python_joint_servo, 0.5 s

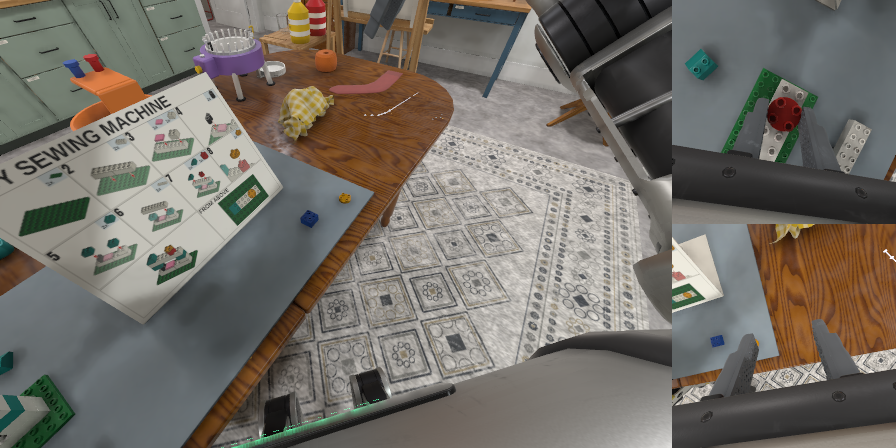R joints 97 23 -57 37 -103 95 -28, 652 -236 352, 31 29 -90, 67 -74 0, 54. L joints 71 133 -99 130 -72 43 -49, 209 438 118, 39 -24 -89, -52 -85 0, 31. Torso joints 379. Base. Head -14 52. Camera 112 -19 485, 60 -15 -79, -24 -97 0
right.servo_j([1.701, 0.398, -0.989, 0.644, -1.800, 1.656, -0.495])
right.gripper.move(0.054)
left.servo_j([1.244, 2.321, -1.733, 2.262, -1.264, 0.757, -0.848])
left.gripper.move(0.031)
torso.move(0.379)
base.move(0.000, 0.000, 0.000)
head.move(-0.241, 0.908)

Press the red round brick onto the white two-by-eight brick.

right.servo_j([1.704, 0.393, -0.991, 0.637, -1.802, 1.656, -0.497])
left.servo_j([1.232, 2.303, -1.753, 2.256, -1.287, 0.735, -0.835])
left.gripper.move(0.000)
